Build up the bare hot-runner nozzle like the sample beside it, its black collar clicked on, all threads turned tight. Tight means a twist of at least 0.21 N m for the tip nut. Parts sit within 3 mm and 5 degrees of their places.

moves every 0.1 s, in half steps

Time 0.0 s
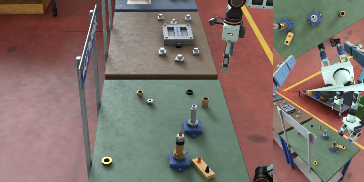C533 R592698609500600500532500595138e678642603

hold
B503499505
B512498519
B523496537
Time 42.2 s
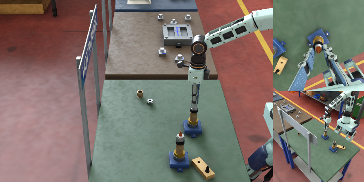C533 R564751618501600500531500595028e641644602

R498448500500500500526
R491426509500492500500
R482424520500482500500
R471456531500474500500
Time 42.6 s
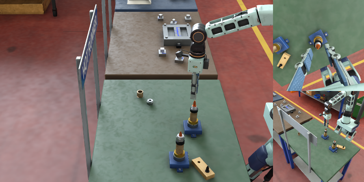C533 R562739620500600500527500596040e644643605

R466496538500466498500
R462524540500462498500
R462536542500464500500
R464538542500464502500
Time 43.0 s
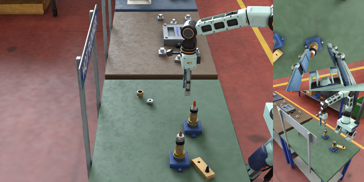C533 R554739629501600499498501600054e634647604

R464538542500464500500
R464536542500464500500
R464536540500464502500
R464538542500462502500
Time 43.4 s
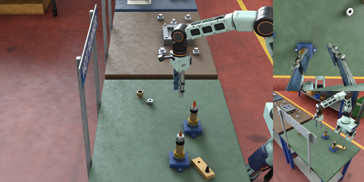C533 R546747638501600500471501596054e622652607

R464538542500462502500
R464538542500464502500
R464538542500464502500
R462538540500464500500
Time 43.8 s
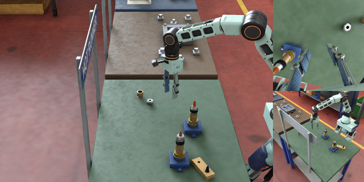C533 R538756648501600500445501583054e612659612

R464538542500462500500
R464538542500462502500e460538524
R464536542500464502500
R464536540500464502500
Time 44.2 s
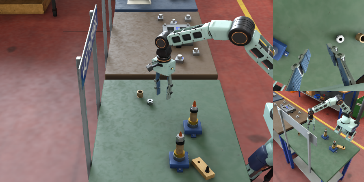C533 R530764657501600500424501565054e603667618

R462538542500464502500
R462538542500464502500
R464538540500464502500
R468534538500466502500
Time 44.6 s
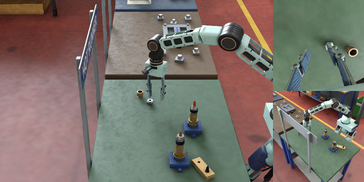C533 R522772666501600500409501541054e595678627

R473528531500472502500
R480520522500480502500
R485514514500486500500
R493506509
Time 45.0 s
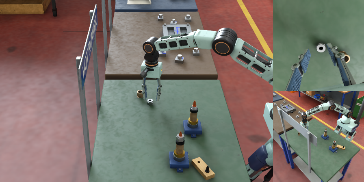C533 R517777671501600500403501525054e592686632

R496504504500498502500
hold
hold
hold
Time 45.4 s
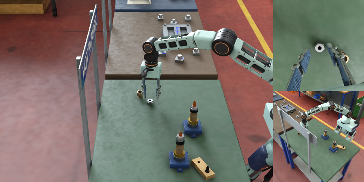C533 R517778672500600500403500524054e592686633

R498516498502502500500
R496532500502506500500
R496532500500506500500
R498522500
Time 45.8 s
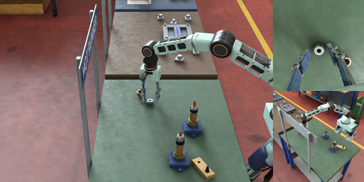C533 R516783672500600500404500527054e590688633

R500512500
R500508500
hold
hold
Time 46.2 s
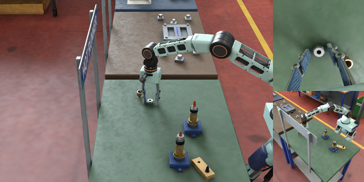C533 R516785672500600500404500527054e590689633

hold
R498498500500500500460
R498500500500500500460
R500500500500500500460
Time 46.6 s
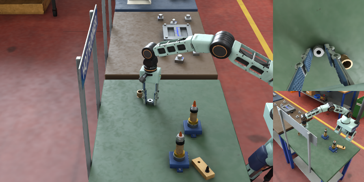C533 R516785672500600500404500527034e590689633

R500500500500500500460
hold
hold
R502486498
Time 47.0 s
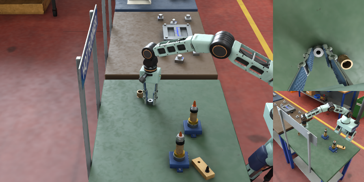C533 R516785672500600500404500527029e590689633

R504464496500498500500
R512448485500488500500
R529446469500476498500
R538450458500468498500
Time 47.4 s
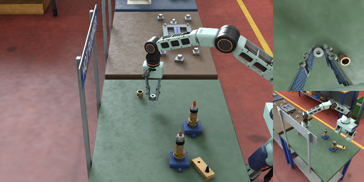C533 R520774667500600500401500515029e594681630

R541456455500464500500
R541464455500464500500
R543464453500464498500
R543462453500462498500e541452473
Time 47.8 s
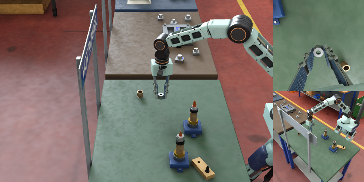C533 R530765657500600501401500487029e604667625

R541464455498464498500
R541466455498464498500
R543464453500464498500
R541462453500464498500
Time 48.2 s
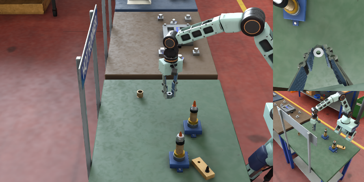C533 R539758647500600501408500460029e615658620

R541464453500462498500
R541466455500464498500
R541464453498464498500
R541464455498464498500
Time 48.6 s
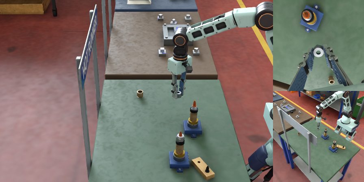C533 R548750637500600500424500436029e626650617

R541464455500464498500
R543464453500464500500
R541464453500464500500
R541464455500464498500
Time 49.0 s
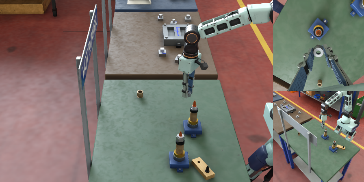C533 R556743628499600501441500419029e638645614

R541464453498464498500
R539474455498466498500
R536490462500470498500
R523508473500478498500
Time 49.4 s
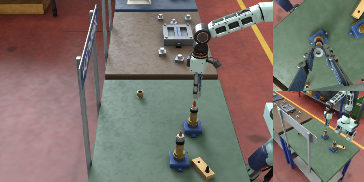C533 R566738617500600501466501406029e648642612

R511520487
R504524498
R500516500
hold
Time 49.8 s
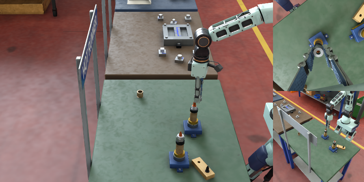C533 R566742616501600500468501405029e648642612

hold
hold
R491504509500498502500
R482508516
R485514512
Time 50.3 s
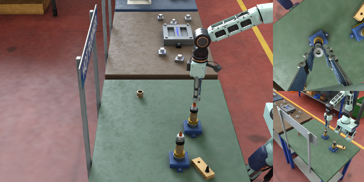C533 R564743618500600500469500405029e646643612

R494518505502500500500
R500518500
R500518498
R500518500
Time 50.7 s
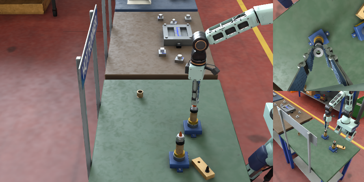C533 R564747618500600501469501405029e644643612

R500518500
R500518500
R500518500
R500518500
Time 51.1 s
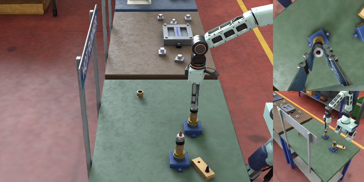C533 R563750618500600501469501405029e642644613

R502516500
R500508500
hold
hold
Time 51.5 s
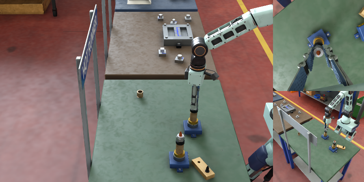C533 R563753619500600501469501405029e641644613

R500502500500548502500
R500500500500594502500
R500500500500610502500
R500500500500610502500
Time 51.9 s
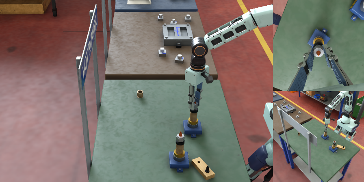C533 R563753619500600501430501428029e641644612

R500500500500608502500
R500500500500612502500
R500500500502610502500
R500500500502608504500
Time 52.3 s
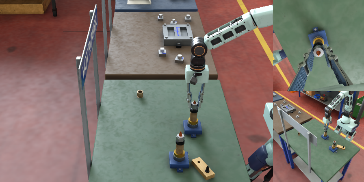C533 R564753619501600501401500514029e641644611

R500500500502608504500
R500500502500612504500
R500500502500610504500
R500500502502610504500
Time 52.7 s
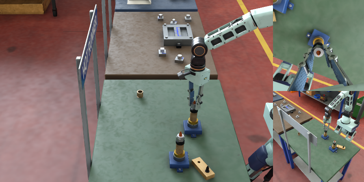C533 R564753619500600501444500583029e641644610

R500500502502610502500
R500500502502610502500
R500500502502608504500
R500500502502610504500
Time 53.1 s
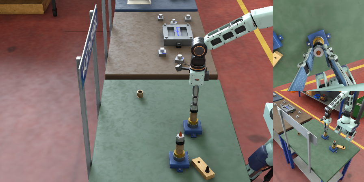C533 R564753619500600500524500597029e641644608

R500500502502610502500e500500486
R500500502502610502500
R500500502502608502500
R500500502502612502500
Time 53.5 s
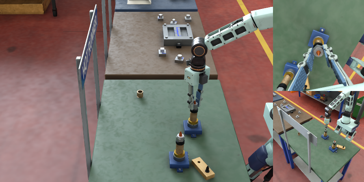C533 R564753619500600501588500548029e641644606

R500500502502612502500
R500500502502608504500
R500500502502612504500
R500500502502612504500
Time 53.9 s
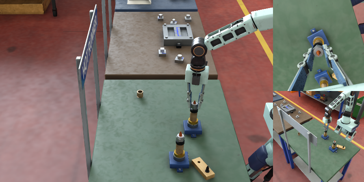C533 R563753618500600501594500467029e640644604

R500500502502612504500
R500500502502610504500
R500500502502610504500
R500498502502604504500
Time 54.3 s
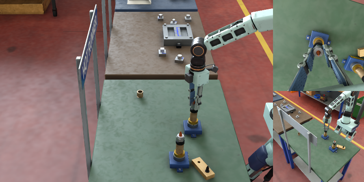C533 R563753618500600500539500408029e640645602

R500498502502580504500
R500498502502548502500
R500498502502536502500
R502500502502534502500e497506468
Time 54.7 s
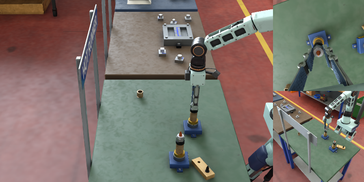C533 R563753618500600500493500400029e640645601

R502500502502532500500e489514435
R502500502504532500500e485522421
R500498502504526502513e488522431
R500498502502514502500
